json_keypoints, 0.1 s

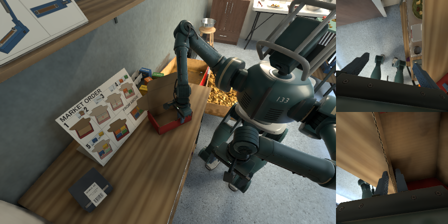R 338 -288 55, -1 -1 -100, -25 -97 1, 19. L 478 54 168, 0 0 -100, 0 -100 0, 110. Base. Camera 793 79 752, -47 -48 -74, -71 70 -1
{"right": {"points": [339.1, -286.6, 175.2, 342.5, -269.3, 54.9, 332.9, -306.9, 55.5]}, "left": {"points": [477.7, 53.6, 287.8, 477.7, -11.4, 167.8, 477.6, 118.6, 167.8]}, "base": [0.0, 0.0, 0.000]}

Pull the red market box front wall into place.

{"right": {"points": [338.9, -286.3, 175.2, 342.0, -270.4, 55.0, 333.1, -305.1, 55.5]}, "left": {"points": [477.7, 53.5, 287.9, 477.7, -11.4, 167.9, 477.6, 118.6, 167.9]}}
